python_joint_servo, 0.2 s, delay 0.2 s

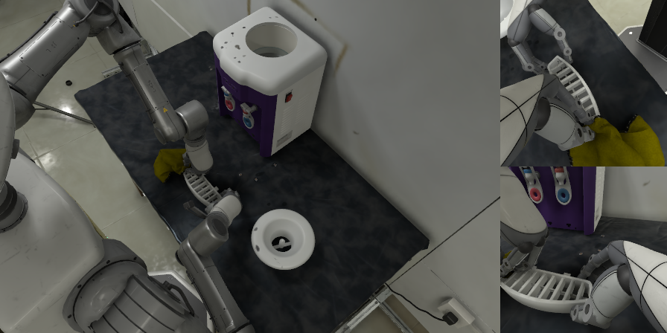R joints 8 33 -64 122 -17 -61 103, 442 -25 30, 11 56 -82, 98 -19 0, 39, tips 14 23 134, 24 77 136, 7 78 136, -12 71 131. L joints 90 38 -120 118 78 -39 -1, 468 114 53, 0 50 -86, 18 85 49, 0, tips 16 -38 135, 25 -53 135, 6 -54 137, -11 -51 131. Torso joints 757. Base. Camera 100 -424 1088, 41 32 -85, 64 -77 1
right.servo_j([0.144, 0.575, -1.118, 2.126, -0.291, -1.063, 1.796])
right.gripper.move(0.039)
right.move_thumb(0.014, 0.023, 0.134)
right.move_index(0.024, 0.077, 0.136)
right.move_middle(0.007, 0.078, 0.136)
right.move_ring(-0.012, 0.071, 0.131)
left.servo_j([1.570, 0.665, -2.099, 2.056, 1.356, -0.685, -0.013])
left.gripper.move(0.000)
left.move_thumb(0.016, -0.038, 0.135)
left.move_index(0.025, -0.053, 0.135)
left.move_middle(0.006, -0.054, 0.137)
left.move_ring(-0.011, -0.051, 0.131)
torso.move(0.757)
base.move(0.000, 0.000, 0.000)

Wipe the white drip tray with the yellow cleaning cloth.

right.gripper.move(0.024)
right.move_thumb(0.014, 0.041, 0.130)
right.move_index(0.023, 0.067, 0.134)
right.move_middle(0.008, 0.072, 0.135)
left.servo_j([1.559, 0.669, -2.102, 2.076, 1.316, -0.689, 0.022])
left.move_thumb(0.019, -0.061, 0.127)
left.move_index(0.022, -0.041, 0.130)
left.move_middle(0.006, -0.046, 0.132)
left.move_ring(-0.011, -0.051, 0.132)
